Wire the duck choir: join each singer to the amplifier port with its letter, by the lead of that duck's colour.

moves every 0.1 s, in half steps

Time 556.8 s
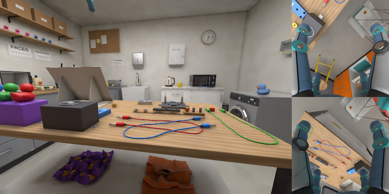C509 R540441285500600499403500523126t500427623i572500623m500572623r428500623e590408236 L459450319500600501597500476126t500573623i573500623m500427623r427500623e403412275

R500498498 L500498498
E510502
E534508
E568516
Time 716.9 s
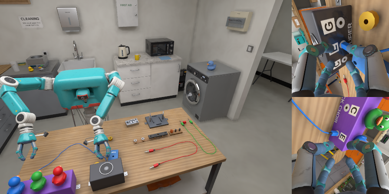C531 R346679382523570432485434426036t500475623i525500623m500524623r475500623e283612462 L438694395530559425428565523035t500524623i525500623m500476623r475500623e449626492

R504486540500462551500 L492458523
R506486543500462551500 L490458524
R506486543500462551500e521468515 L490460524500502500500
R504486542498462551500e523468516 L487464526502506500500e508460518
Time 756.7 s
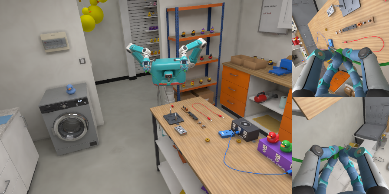C526 R486641703490571430422451461005t500487622i506500618m500504617r483500623e448601794 L576641680490571430438551560004t500514622i507500617m500497616r484500622e640600760

Rt497515492r536508472 Lt499483490r534496470 B465491413
Rt497515492r536508472 Lt499483490r534496470 B471490422
Rt497515492r536508472 Lt499483490r534496470 B478489432
R501498496t497515491r536508472 L503500497t499483490r534496470 B486488443
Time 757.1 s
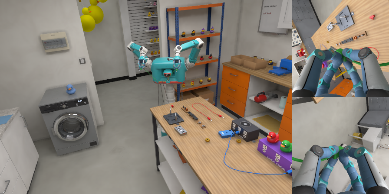C526 R474641725481571432418451472005t500487623i506500618m500504617r483500623e448601822 L560641691481571432446551568004t500514622i507500617m500497616r484500622e634599762

Rt497514492i479500484m500482486r535509473 Lt499483490r534496470 B493487455
R499500496t497514492m500483487r535509474 Lt499483490r534496470 B501487469
Rt497514492i480500485r534509474 L501498497t499483490r534496470 B510486476
R501498497t497514492r534509474 Lt499483490r534496470 B520485479
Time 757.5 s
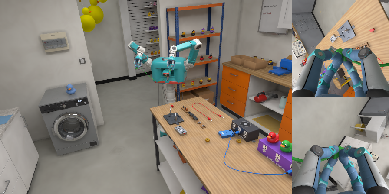C526 R461641734473571435415450482005t500486623i506500618m500505617r483500623e448601835 L543641690472570435455551574004t500514622i507500617m500497616r484500622e626600754

Rt498514492r534509474 L499500496500498500500t499483490r534496470 B529485482
Rt498514492r534509475 Lt499483490r534496470 B537486477
Rt498514492m500484487r534509475 Lt499483490r534496470 B544485466
Rt498514492r534509475 L496498500t499483490r534496470 B550484458
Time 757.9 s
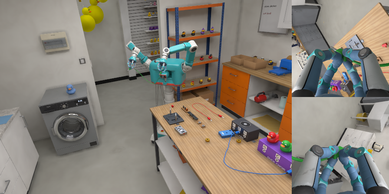C526 R442641733464571439413451494005t500486623i506500618m500505617r483500623e444600836 L517641678464570439465551579004t500514622i507500617m500497616r484500622e609599732

Rt498514492r534509475 Lt499483490r534496470 B555483451
Rt498514492r534509475 Lt499483490r534496470 B559482446
Rt498514492r534509475 Lt499483490r534496470 B562481442
Rt498514492r534509475 Lt499483490r534496470 B563480441
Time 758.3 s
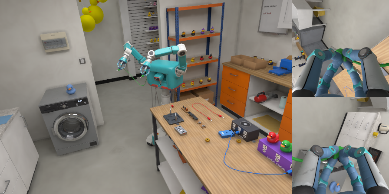C526 R412641737452571449414451513005t500486623i506500618m500505617r483500623e436600837 L473641667452570448483551585004t500514622i507500617m500497616r484500622e576599701

Rt498514492r534509475 Lt499483490r534496470 B562479442
R499498501t498514492r534509475 Lt499483490r534496470 B561478446
Rt498514492r534509475 Lt499483490r534496470 B558476451
Rt498514492r534509475 Lt499483490r534496470 B552475456
